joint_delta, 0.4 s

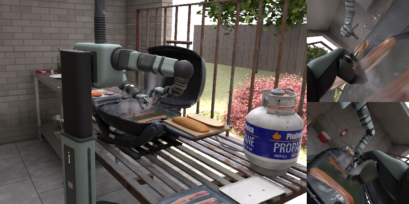R joints 78 80 70 124 11 -32 -127, 335 -141 376, 5 57 -82, 8 81 58, 43, tips 12 11 104, 20 67 105, 5 67 105, -8 33 55. L joints 92 15 15 91 -55 -19 -96, 395 -12 288, -4 -56 -82, 9 82 -57, 20, tips 14 -17 91, 14 -60 92, 6 -37 54, -9 -36 48. Torso joints 821. Base. Camera -898 -1306 772, 71 67 -24, 69 -72 2

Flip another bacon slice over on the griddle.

R456345479497414645519501t500500500i500500500m500500500r500500500 L367553582384373401535485t500496499i500504499m500500500r500501500 B500500500
